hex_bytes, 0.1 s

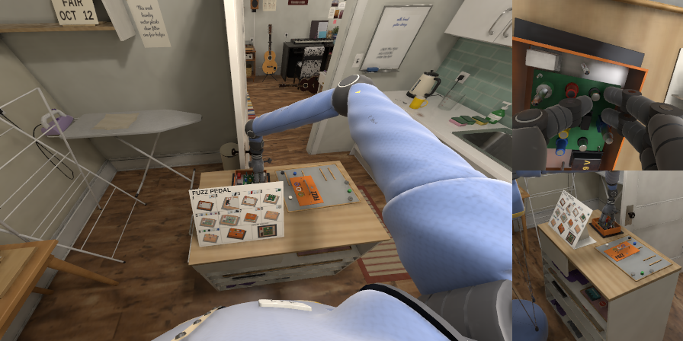R 10 813 667, 3 98 -17, 18 -18 -97, 12, tips 0 -18 177, 15 17 178, -15 16 178. Base. Camera 866, 0 73 68, 100 0 0

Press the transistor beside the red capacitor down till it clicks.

8407FA79F8687FD8CEEB0800800800800800800800800800800800800
